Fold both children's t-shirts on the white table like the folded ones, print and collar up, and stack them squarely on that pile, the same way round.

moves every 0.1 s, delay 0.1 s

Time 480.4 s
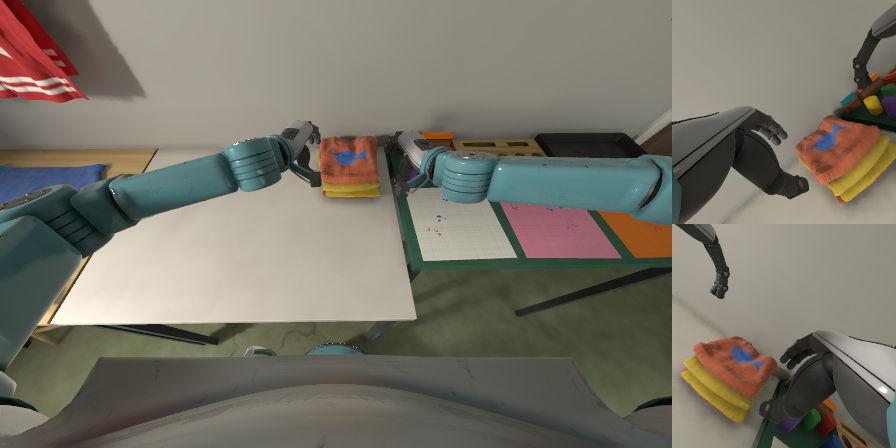C557 R532593357479590539489458590065t515507624i521587625m505587625e610544287 L483587360521589540485543411066t515493624i521413625m504413625e400562292 E500557

L490470519501509502500
L490469521501510502500e490472504
L489467522502510501500e492471504
L489466524502510501500
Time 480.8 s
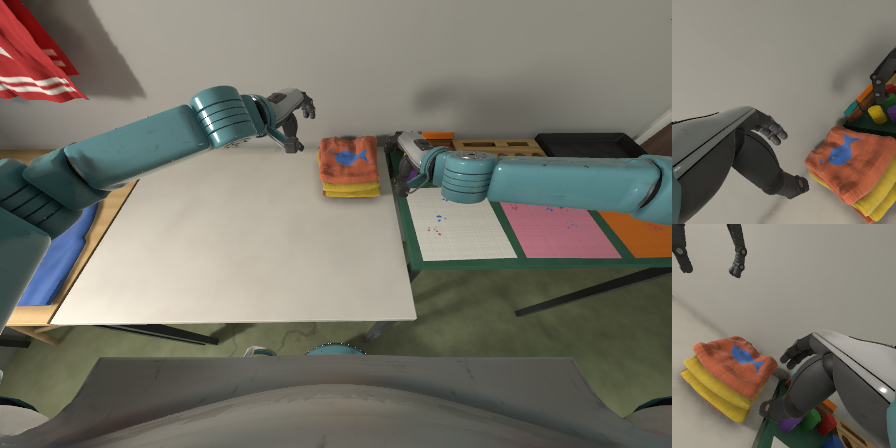C557 R531593357479590539489458590065t515507624i521587625m505587625e610544287 L479575367523589538473544414066t515493624i521413625m504413625e396551294 E500557

L489466525502510501500
L490467526502510501500
L490468527503510501500
L490470528503509501500
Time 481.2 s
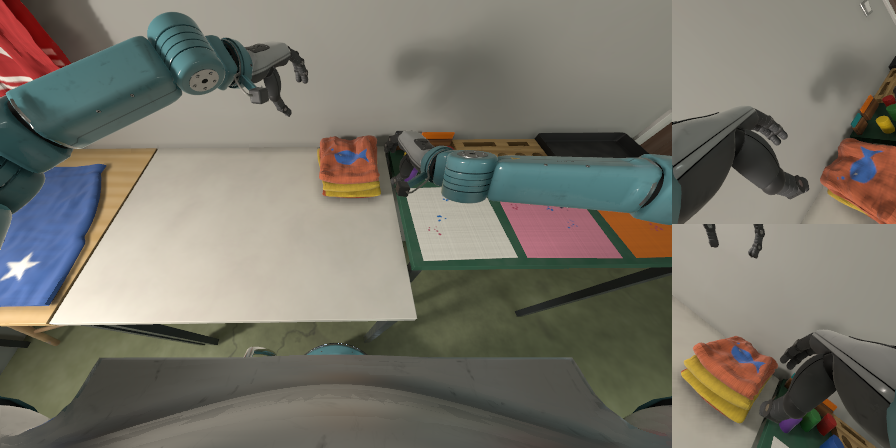C557 R532593357479590539489458590065t515507624i521587625m505587625e610543287 L474560378527589537460546421066t515493624i521413625m504413625e395540295 E500557

L491471528502509501500
L492472527502509501500
L493474527503508501500
L493477525503507501500
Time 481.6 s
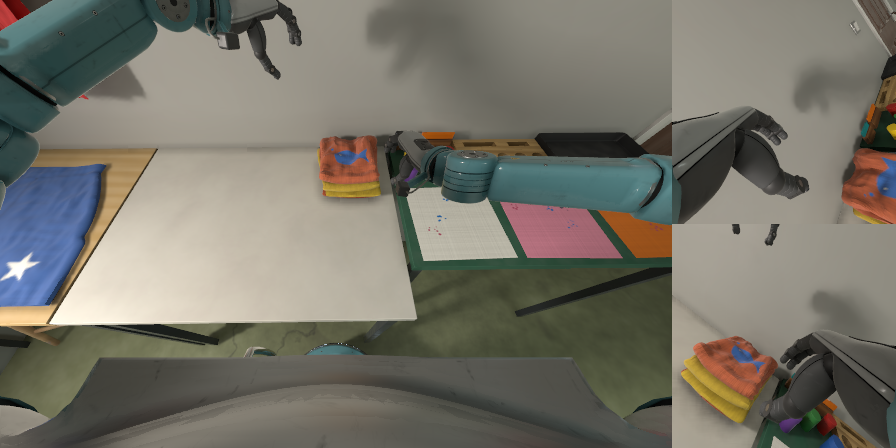C557 R532593357479590539489458590065t515507624i521587625m505587625e610544287 L470547390531588536449548429066t515493624i521413625m504413625e401533299 E500557

L494479524503506501500
L495482522502506501500
L496486518502505501500
L497492510501503500500
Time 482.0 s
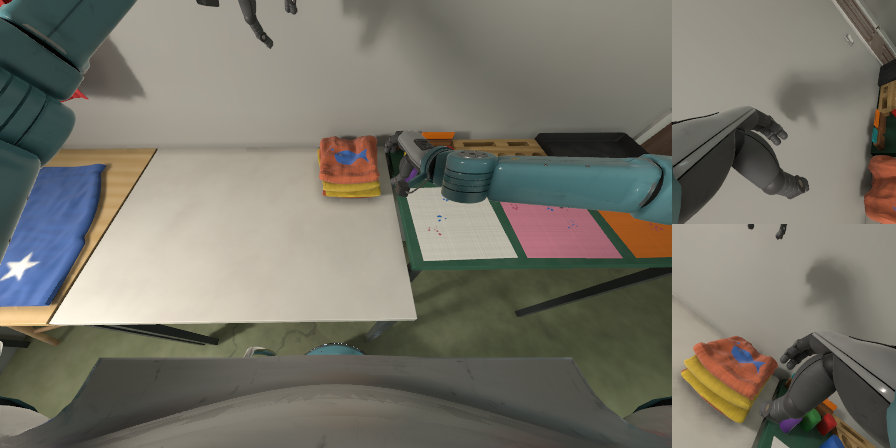C557 R532593357479590539489458590065t515507624i521587625m505587625e610544287 L468538400534587536441549436066t515493624i521413625m504413625e413529305 E500557

hold
hold
hold
hold
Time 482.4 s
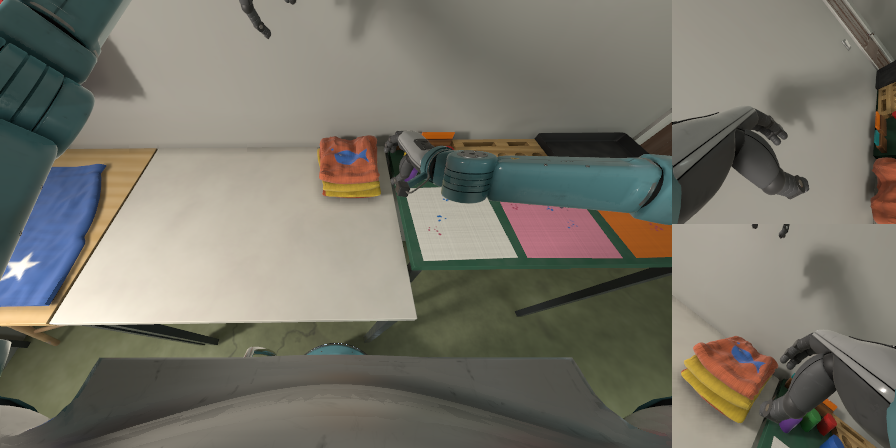C557 R532593357479590539489458590065t515507624i521587625m505587625e610544287 L467535403535587535439550438066t515493624i521413625m504413625e419527306 E500557

hold
hold
L499501501
hold
hold
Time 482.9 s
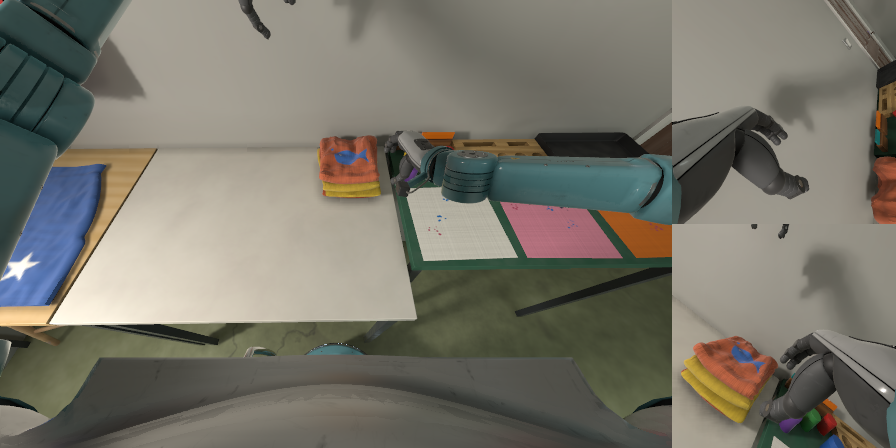C557 R532593357479590539489458590065t515507624i521587625m505587625e610544287 L467536403535587535440550438066t515493624i521413625m504413625e419527306 E500557

hold
Rt505502501i500503500m500501500
Rt529517500i501516498m499510501
Rt551542488i503539487m499533498
Rt551565469i504546478m500554486
Rt523575455i504535479m500549481
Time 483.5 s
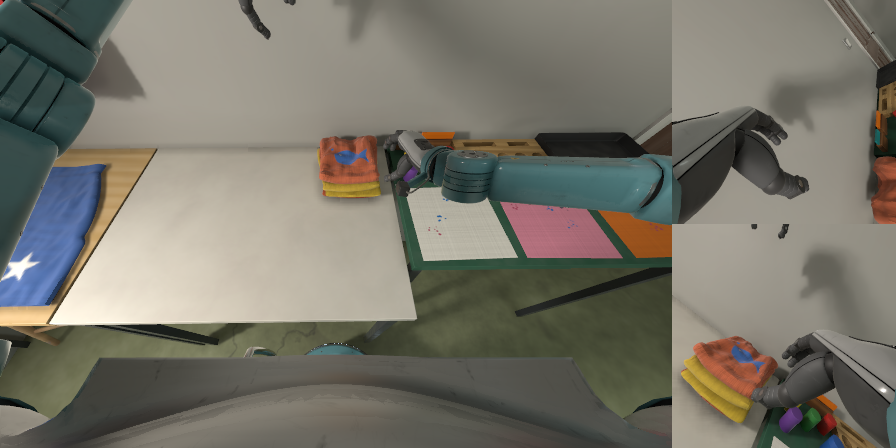C557 R532593357479590539489458590065t543521624i522604623m504599627e610543287 L467536403535587535440550438066t515493624i521413625m504413625e419527306 E500557

Rt492561459i503518486m501530483
Rt482535476i501507493
Rt490512492i501505495m500508492
Rt494504498i500504495
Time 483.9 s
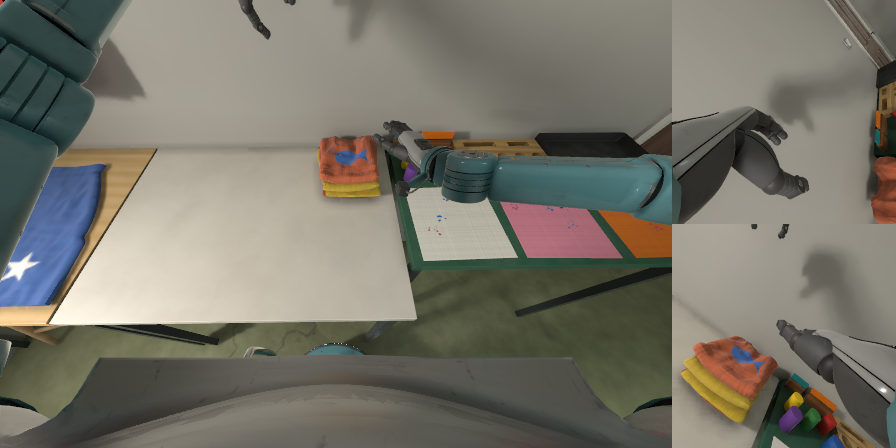C557 R532593357479590539489458590030t563598577i526640602m504648608e610543287 L467536403535587535440550438066t515493624i521413625m504413625e419527306 E500557

R498502504500500499500t495503500 L499501498
R493505510 L498503494500499501500
R488509515501500498500t497502499i500499500 L496507490499499501500
R486510518t499501499i500499500 L495509488499499501500
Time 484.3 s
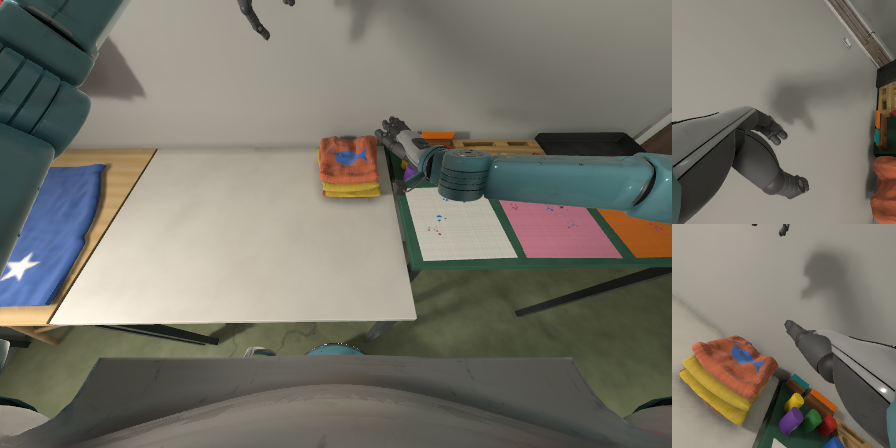C557 R530594359480590539488458590029t556603575i526641600m504653602e608544289 L466536402534587536440550437066t515493624i521413625m504413625e416527306 E500557

R485511520502499498500i500499500e480504515 L495509487499499501500
R485512520502499497500i501504494 L494510485
R484513521502500497500 L493511484499499501500
R484514521502500497500 L493512483498499501500e477503488
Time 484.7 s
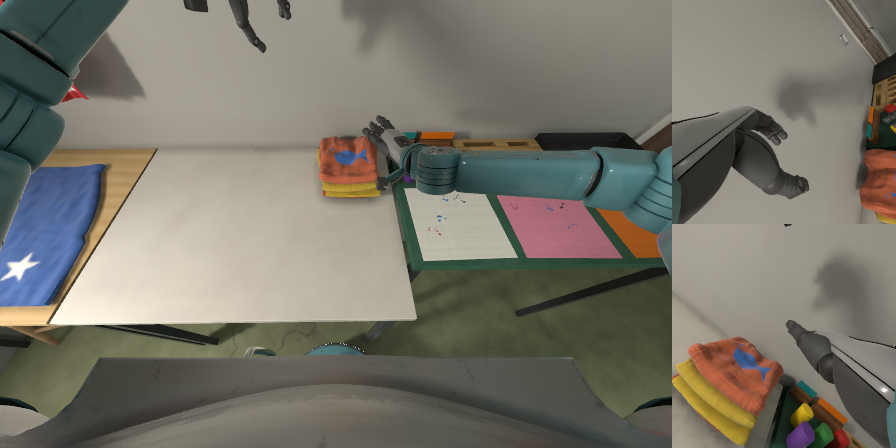C557 R524599367483590541486457589027t555604574i526638604m504653602e600546295 L464540396533588535440548436066t515493624i521413625m504413625e407531302 E500557

R484514521502499497500 L493514482498499501500
R485515519502499497500 L493514481498499501500
R486516517502500497500 L492516480498499502500
R488515516502500497500 L491516480498499502500
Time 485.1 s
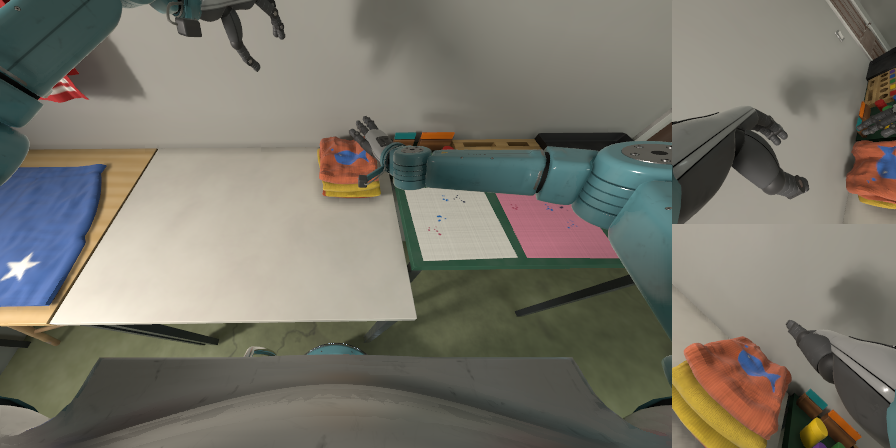C557 R517605376486589543483455588028t555604574i526641601m504653602e589551300 L461546388530589534440545434066t515493624i521413625m504413625e397533297 E500557

R489515513502499497500i500499500 L491517480498499502500
R491514510502499498500i500503496 L491518479498499502500
R493515508e485507503 L491518479498500502500
R494514508 L491518480497500502500
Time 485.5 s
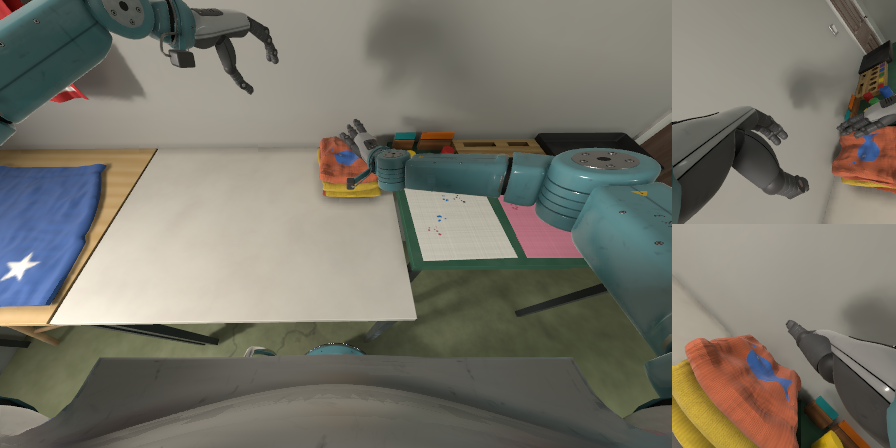C557 R513612382490589545480454586027t555604574i526639603m504653602e581555302 L457554379527591532440542431066t515493624i521413625m504413625e389536291 E500557

R494513507 L491519481497500502500
R495513506 L491518481497500502500
R496513505 L491518482497500502500
R497511504i500499500 L492518483497501502500
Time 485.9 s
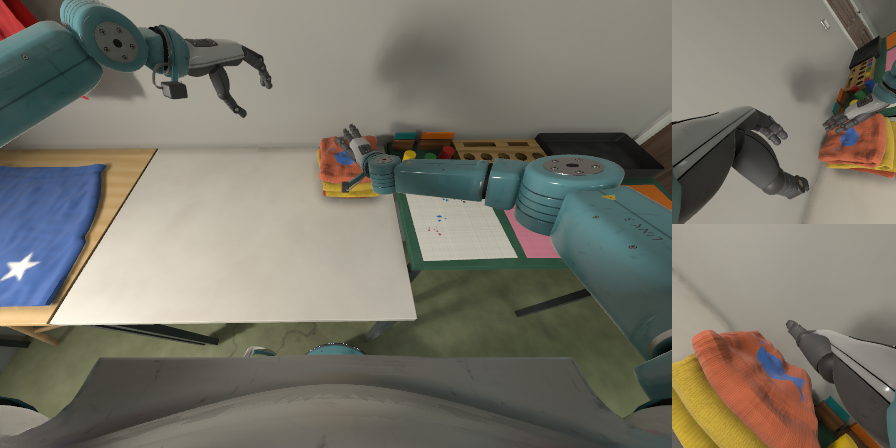C557 R510618385490589545480453586028t555604574i526641601m504653602e575558303 L453562371524593529439538430066t515493624i521413625m504413625e382538285 E500557

R497511503i501503496 L492517484498501502500
R498509502 L493516485498500502500e491500489
R499508501 L493514487498500502500
R499507501 L494513488498500501500
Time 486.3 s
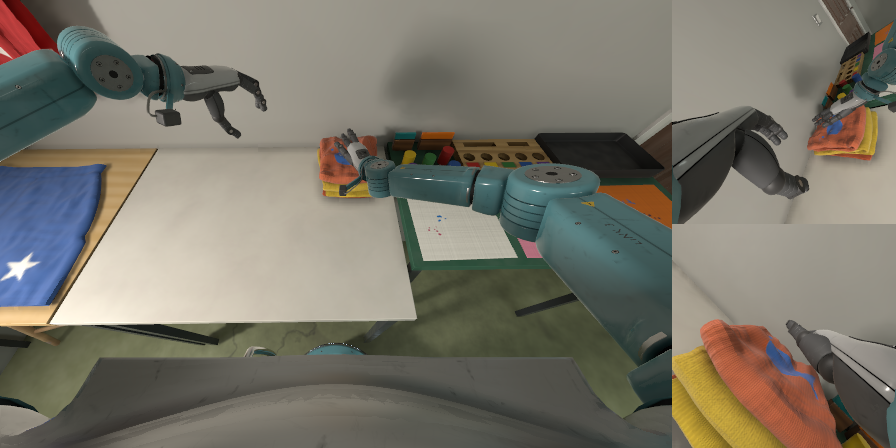C557 R509623386490589545481453586028t555604574i526640601m504653602e572562302 L450569364521594526438533429066t515493624i521413625m504413625e378539279 E500557

R499506501i500503496 L496510491498500501500
Ri500499500 L498505496
Ri500503496
hold
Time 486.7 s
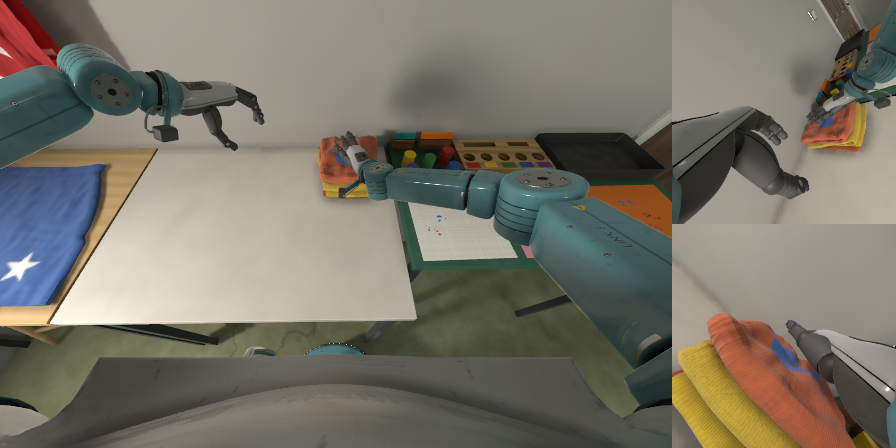C557 R509625387490588545481453586028t555604574i527640601m504653602e570563302 L448573360520595523438531428066t515493624i521413625m504413625e376540277 E500557

R500500500500500499500
hold
Ri500499500
Ri500503496
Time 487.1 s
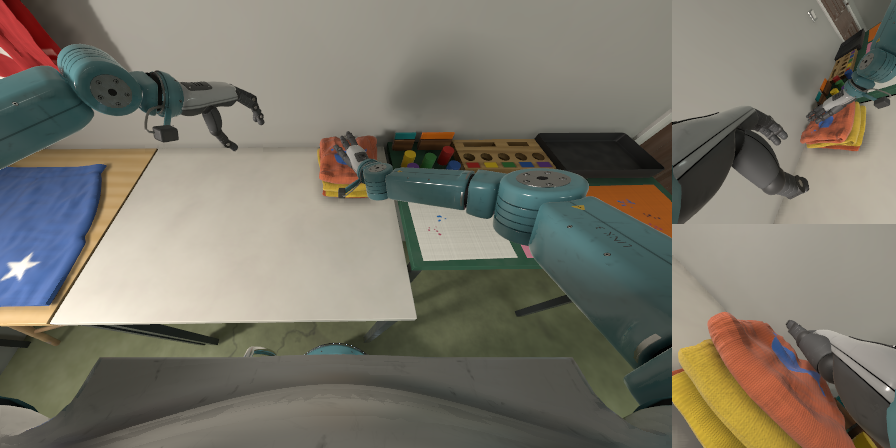C557 R509625387490589545480454586028t555604574i526641600m504653602e570563302 L448573360520595523437531428066t515493624i521413625m504413625e376540277 E500557

hold
L500499500
hold
Ri500499500
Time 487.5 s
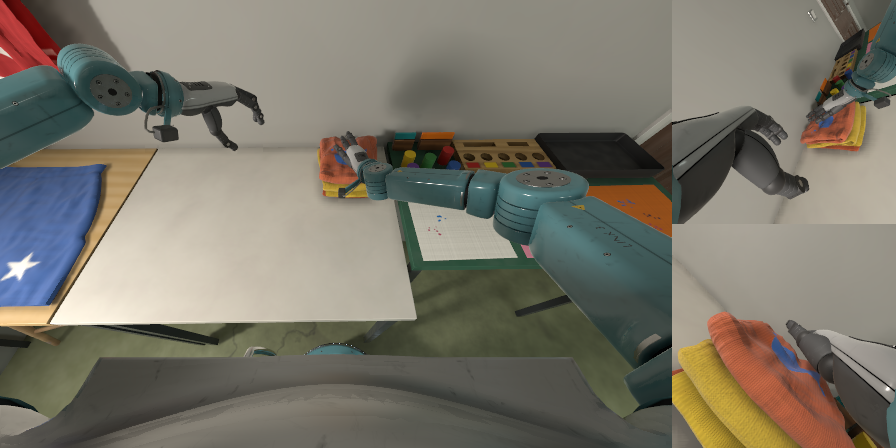C557 R509625387490589545480454586028t555604574i526641601m504653602e570563302 L448573360520595523437531428066t515493624i521413625m504413625e376540277 E500557

Ri501503496
hold
hold
R500502500
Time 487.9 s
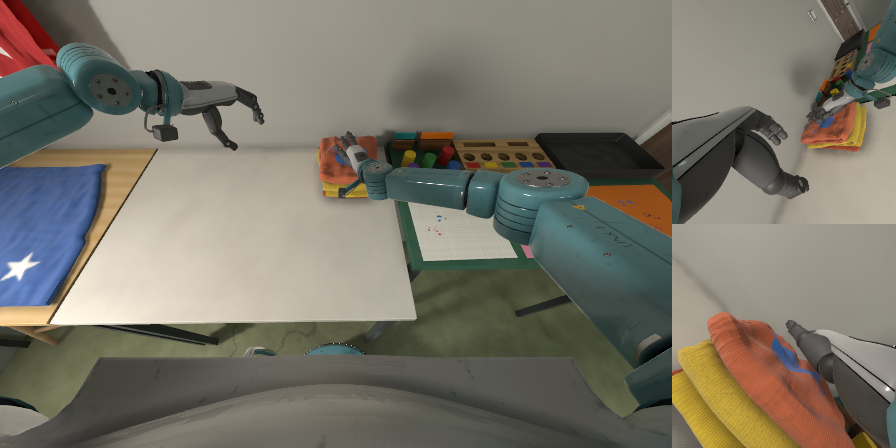C557 R509625387490589545480454586028t555604574i526640601m504653602e570563302 L448573360520595523437531428066t515493624i521413625m504413625e376540277 E500557

R500505500i500503496
R500506500i500499500
R500506500i500503496
R500506499i500503496
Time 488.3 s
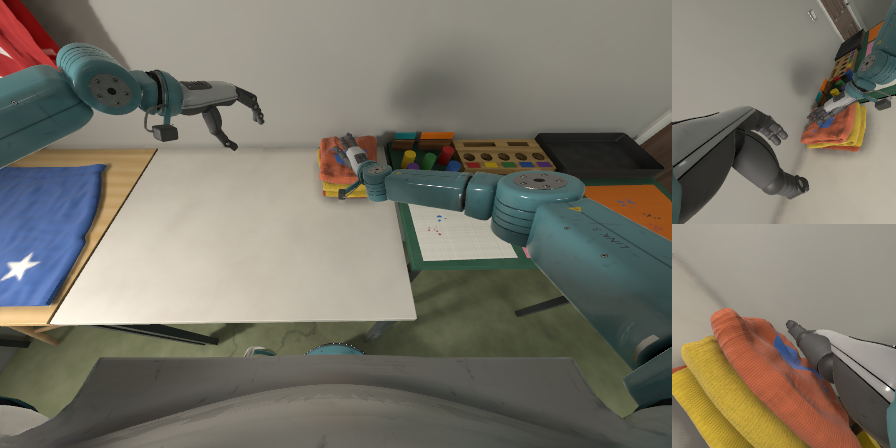C557 R509626387490589545480454586028t555604574i527640601m504653602e569564302 L448573360520595523437531428066t515493624i521413625m504413625e376540277 E500557

R500506499
R500506500
R500506500
R500506500
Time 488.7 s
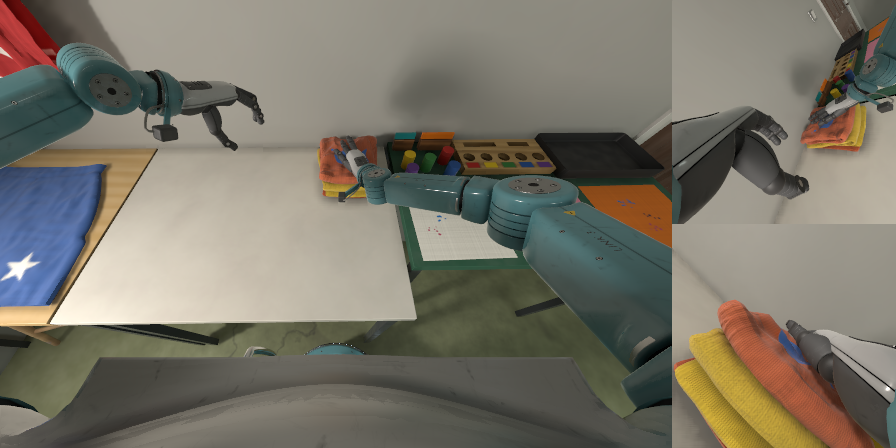C557 R509629387490589545480454586028t555604574i526640601m504653602e568566301 L448573360520595523437531428066t515493624i521413625m504413625e376540277 E500557

R500506500
R500506500
R500505500e496501500
R500505500e496501501
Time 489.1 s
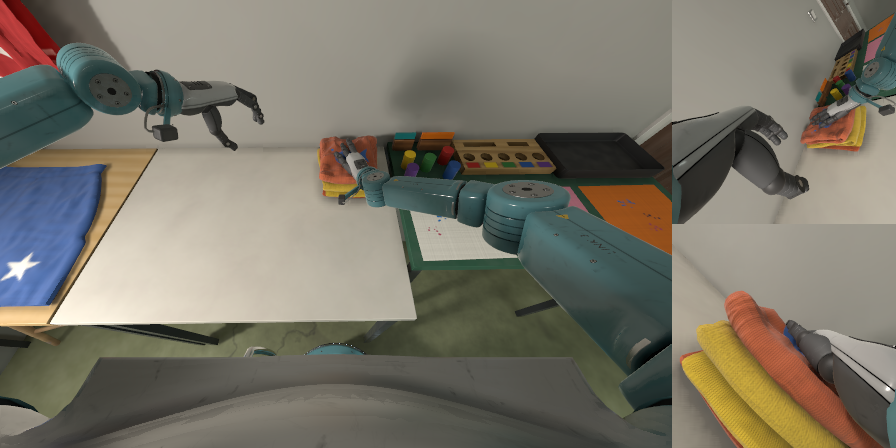C557 R509632387490589545480454586028t555604574i526640601m504653602e567568300 L448573360520595523437531428066t515493624i521413625m504413625e376540277 E500557

R500505500e497502500
R500506500
R500506500
R500506500
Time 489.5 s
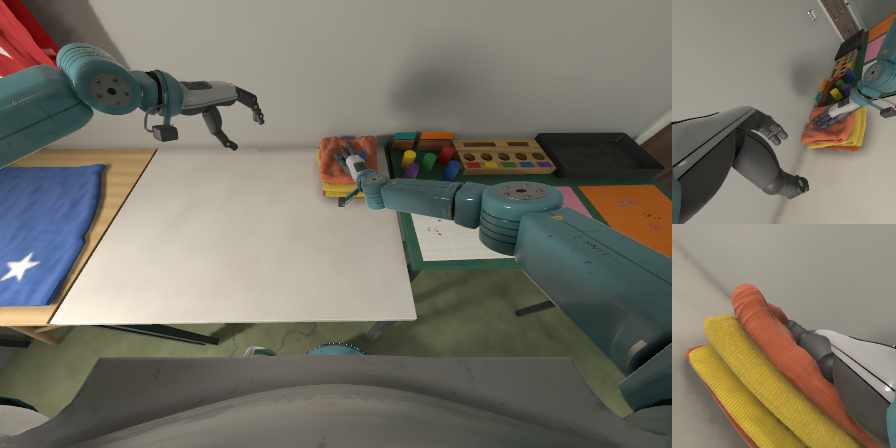C557 R509634386490589545480454586028t555604574i526640601m504653602e566568300 L448573360520595523437531428066t515493624i521413625m504413625e376540277 E500557

R500506500
R500506500i501503496
R500504500i500500499
Ri501504494
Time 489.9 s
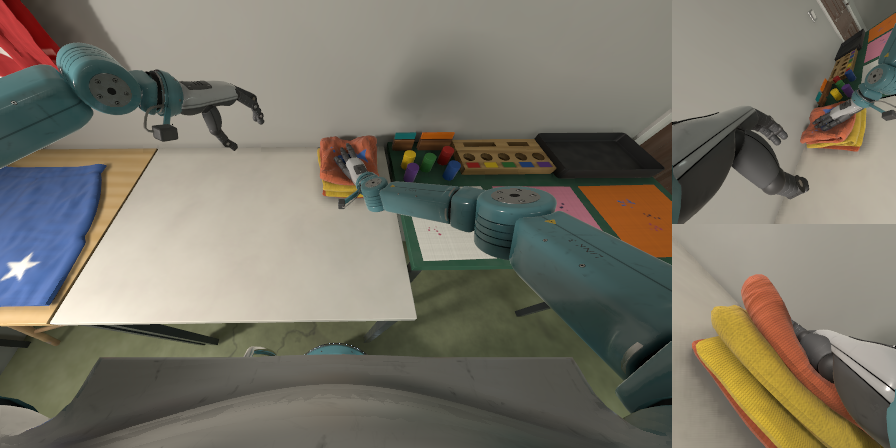C557 R509636387490588546480453586028t555604574i526641600m504653602e564570299 L448573360520595523437531428066t515493624i521413625m504413625e376540277 E500557

Ri500501498
R500501500i501505492
Ri500502496
Ri501505491
Ri500502494
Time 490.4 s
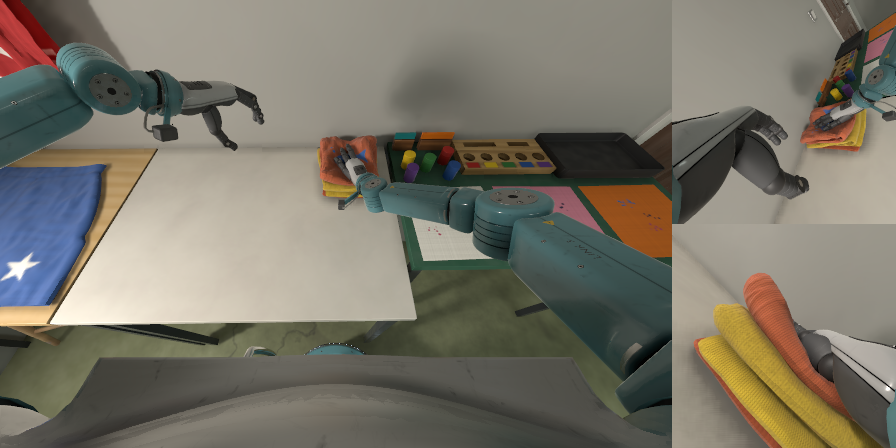C557 R509637387490588546480453586029t555604574i527642599m504653602e564570299 L448573360520595523437531428066t515493624i521413625m504413625e376540277 E500557

Ri501503492
Ri500501500
Ri500499504
Ri500498504
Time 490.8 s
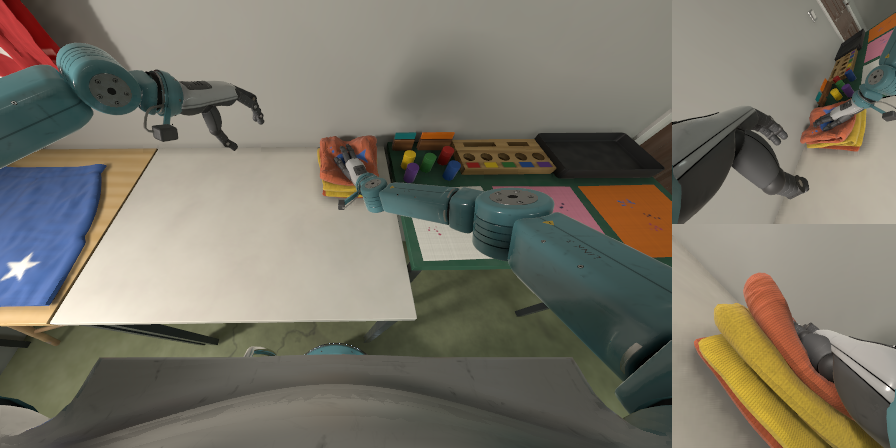C557 R509637387490589546480453586031t555604574i527646591m504653602e564570299 L448573360520595523437531428066t515493624i521413625m504413625e376540277 E500557

Ri500497504
Rt501499501
hold
R501500499
R501501498
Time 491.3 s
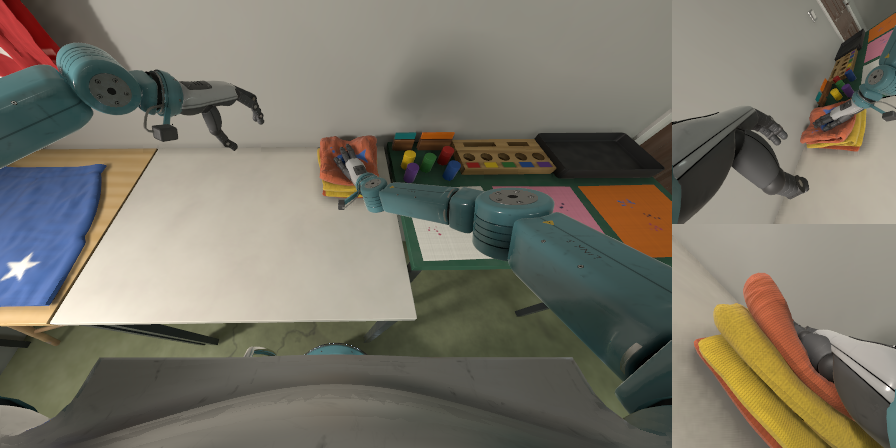C557 R509637387490588546480453586030t556604575i527644597m504653602e564570299 L448573360520595523437531428066t515493624i521413625m504413625e376540277 E500557

R501501498
R501501497
R502500497
R502500497t499500500
